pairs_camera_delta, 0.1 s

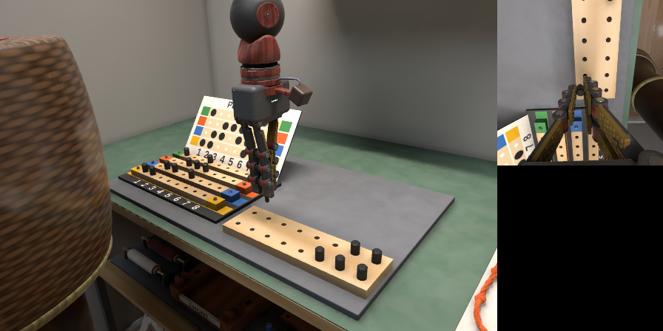R 32 30 677, 7 92 38, -67 32 -67, 11. Camera 386, -6 -92 -39

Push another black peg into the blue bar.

position x=-42 y=-14 z=+40 rotation rx=+0.4 ry=-0.2 rz=+0.3 grip=-11
